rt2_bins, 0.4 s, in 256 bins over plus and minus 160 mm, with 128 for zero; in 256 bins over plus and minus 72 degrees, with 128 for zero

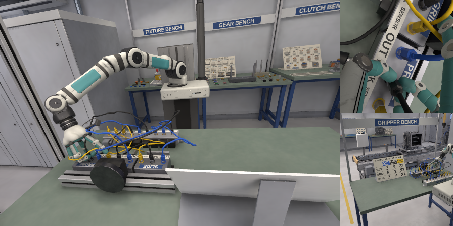R 687 -336 77, 23 41 -88, 88 -47 1, 7, tips 0 -13 132, 91 -29 144, 8 6 130, -3 12 131, -89 -29 145. Base. Camera 1152 87 473, -90 -14 -41, -10 99 -11

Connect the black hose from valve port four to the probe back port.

0 128 129 126 128 128 128 255 128 131 124 128 128 128 127 126 126 130 126 126 128 128 128 128 128 128
